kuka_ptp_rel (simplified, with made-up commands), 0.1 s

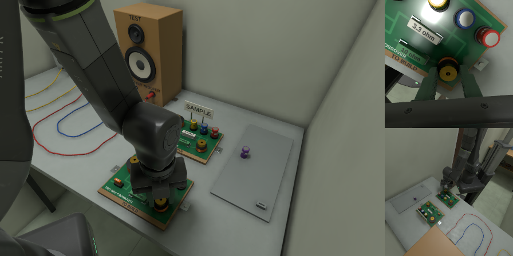R joints -30 38 126 0 16 138, 331 84 844, 0 0 -100, 95 -30 0, 34. Torso joints 477. Base. Camera 243 -175 1310, 40 64 -66, 87 -50 5

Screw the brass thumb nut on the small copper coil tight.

PTP_REL {A1 -0.11, A2 0.04, A3 0.03, A4 -0.12, A5 -0.05, A6 -12.59}
